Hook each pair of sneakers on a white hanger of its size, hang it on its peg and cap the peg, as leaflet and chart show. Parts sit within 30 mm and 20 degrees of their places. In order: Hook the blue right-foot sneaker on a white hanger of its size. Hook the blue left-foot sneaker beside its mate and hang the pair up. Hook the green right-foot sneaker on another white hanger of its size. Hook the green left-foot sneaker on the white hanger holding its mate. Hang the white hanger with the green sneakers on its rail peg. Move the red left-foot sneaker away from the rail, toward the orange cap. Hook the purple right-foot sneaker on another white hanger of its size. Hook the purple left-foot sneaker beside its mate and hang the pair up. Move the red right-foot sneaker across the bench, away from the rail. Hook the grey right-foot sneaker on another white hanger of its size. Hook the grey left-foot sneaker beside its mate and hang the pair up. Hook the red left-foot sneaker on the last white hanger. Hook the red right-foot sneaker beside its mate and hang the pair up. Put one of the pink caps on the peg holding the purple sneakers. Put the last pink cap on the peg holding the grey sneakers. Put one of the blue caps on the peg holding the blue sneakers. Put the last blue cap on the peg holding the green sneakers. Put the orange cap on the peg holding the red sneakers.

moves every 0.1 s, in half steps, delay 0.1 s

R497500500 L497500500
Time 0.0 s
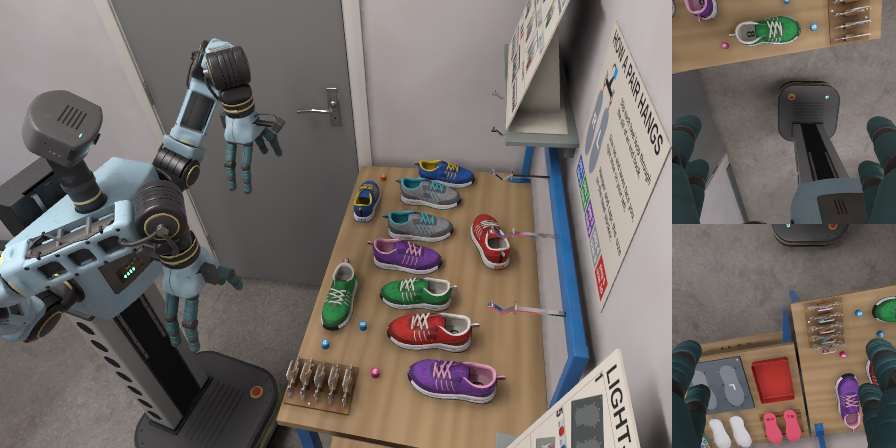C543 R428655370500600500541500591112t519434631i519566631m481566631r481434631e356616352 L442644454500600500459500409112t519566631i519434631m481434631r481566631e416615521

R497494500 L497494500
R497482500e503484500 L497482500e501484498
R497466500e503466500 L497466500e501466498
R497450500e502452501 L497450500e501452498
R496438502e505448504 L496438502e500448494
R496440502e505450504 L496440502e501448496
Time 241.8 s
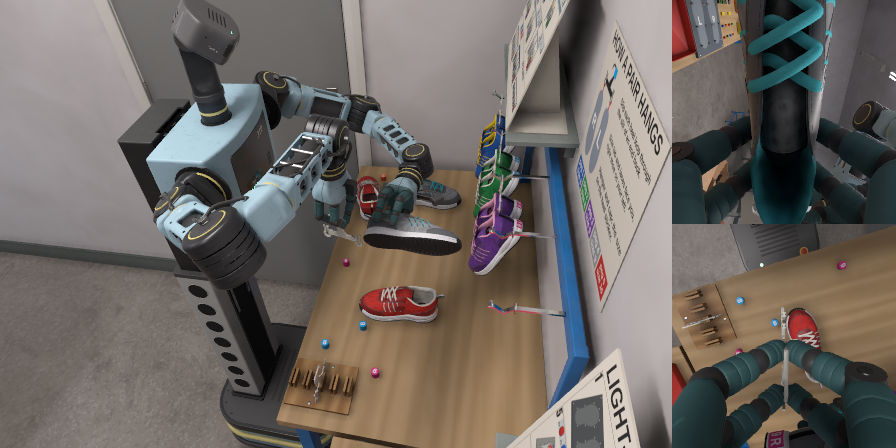C543 R482671439497600508553495585000t519495630i519507630m481507630r481495630e446616367 L507674430456505410500400494032t518524629i519476630m481477629r481522629e499675551

R500490547502520501500 L472500492
R500492534502512501500 L479502497
hold
R499498507
L496500499
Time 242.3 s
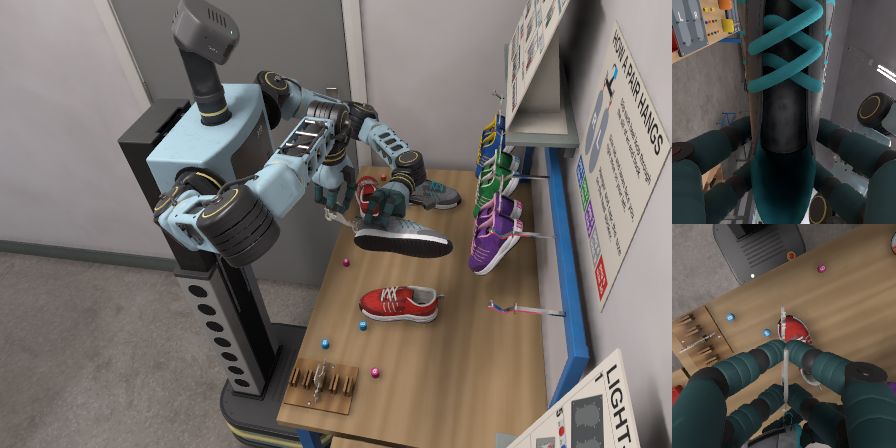C543 R482669447497600509563495577000t519495630i519507630m481507630r481495630e451612373 L502674429456500410500400500032t518524629i519476630m481477629r481522629e497680549

hold
hold
L496500502
Ri499462469r499532476 L496502502
L494502500500502500500
L496502499
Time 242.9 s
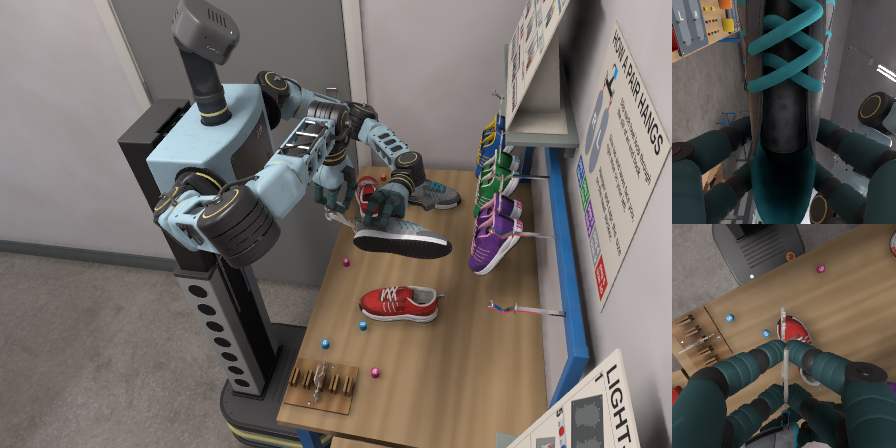C543 R482669448497599509563495577000t519495630i519507630m481507630r481495630e452612373 L502675429456500410500400500032t518524629i519476630m481477629r481522629e497680549

L496504499
hold
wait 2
L499500502
L499502502498498499500
L497504503t501482494i499531485m499532485r499470487
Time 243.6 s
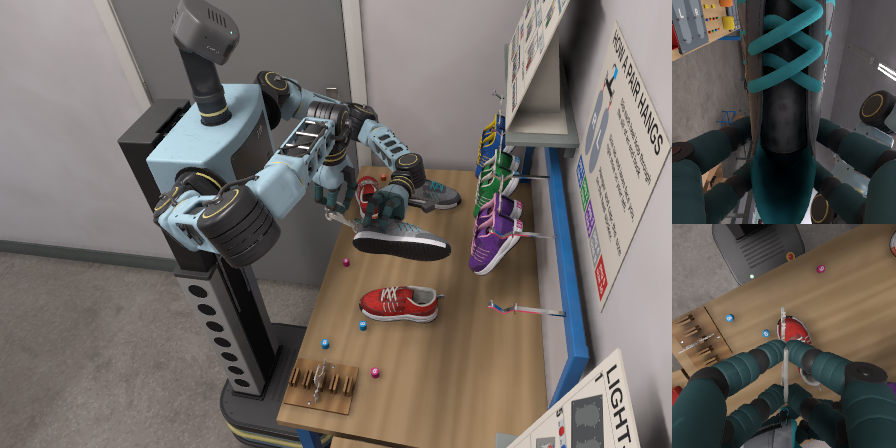C543 R482669448497599509563495577000t519495630i519507630m481507630r481495630e452612373 L502675429455500411500400500032t518524629i519476630m481477629r481522629e497680548

L496504502
L496506502
L497506500
L499506502
L499504502
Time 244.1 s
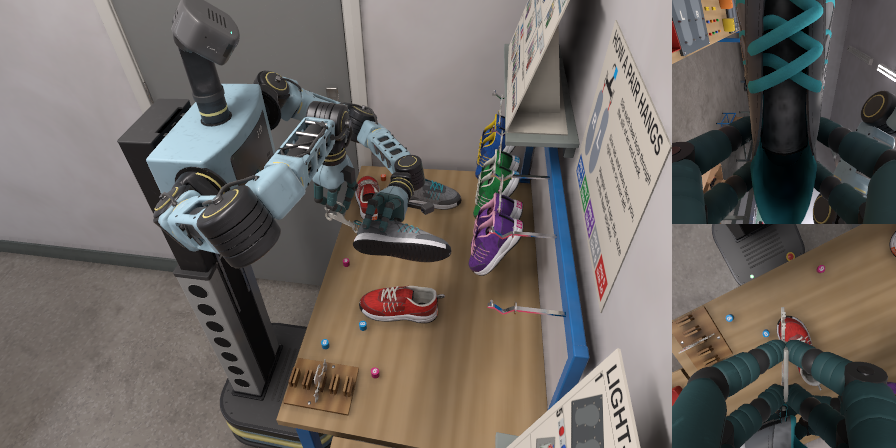C543 R482669448497599509563495577000t519495630i519507630m481507630r481495630e452612373 L502677429456500410500400500032t519524629i519476630m481477629r481523629e496681549

hold
L496500502
hold
L497500500
hold
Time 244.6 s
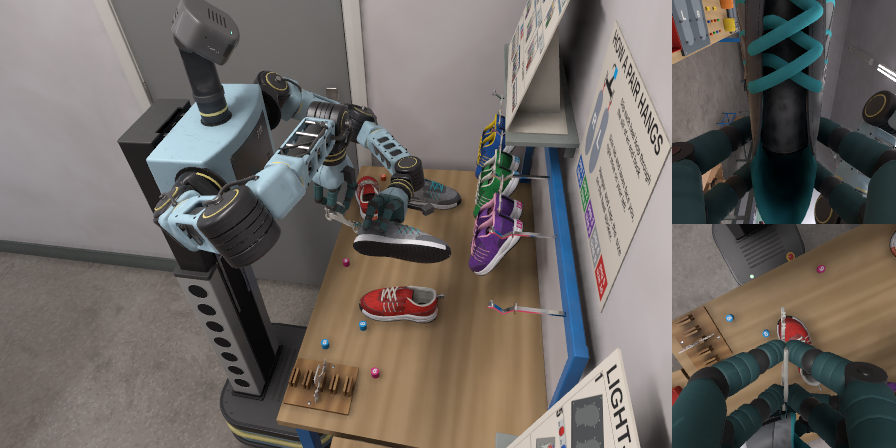C543 R482669448497599509563495577000t519495630i519507630m481507630r481495630e452612373 L501678429456500410500400500032t519524629i519476630m481477629r481523629e496682549

hold
L499504502
L497508503
L496514502
L497516500
L497516500501500498500
